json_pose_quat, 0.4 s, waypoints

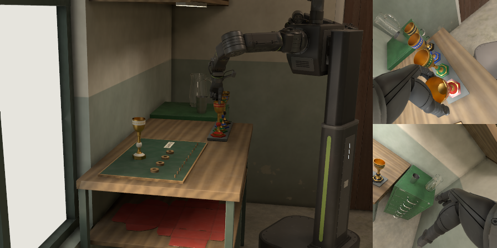R 441 -339 1185, 0 0 -100, 97 26 0, 81, tips 13 -10 103, 18 89 104, 3 90 105, -11 90 102, -24 88 86. L 391 300 942, -22 28 -94, -59 72 35, 65, tips 13 0 104, 20 -78 105, 5 -78 106, -8 -34 55, -18 -33 49. Base. Camera -1011 2184 1394, 63 -74 -23, -76 -65 1
{"right": {"position": [0.441, -0.339, 1.185], "rotation": [0.001, -0.609, -0.793, 0.000], "gripper": 0.081, "thumb": [0.013, -0.010, 0.103], "index": [0.018, 0.089, 0.104], "middle": [0.003, 0.090, 0.105], "ring": [-0.011, 0.090, 0.102], "little": [-0.024, 0.088, 0.086]}, "left": {"position": [0.391, 0.300, 0.942], "rotation": [0.059, 0.331, -0.926, -0.170], "gripper": 0.065, "thumb": [0.013, 0.000, 0.104], "index": [0.020, -0.078, 0.105], "middle": [0.005, -0.078, 0.106], "ring": [-0.008, -0.034, 0.055], "little": [-0.018, -0.033, 0.049]}, "base": [0.000, 0.000, 0.000]}

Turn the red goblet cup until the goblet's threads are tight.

{"left": {"position": [0.390, 0.298, 0.942], "rotation": [0.139, 0.782, -0.599, -0.107], "gripper": 0.066, "thumb": [0.013, -0.001, 0.104], "little": [-0.018, -0.033, 0.050]}}
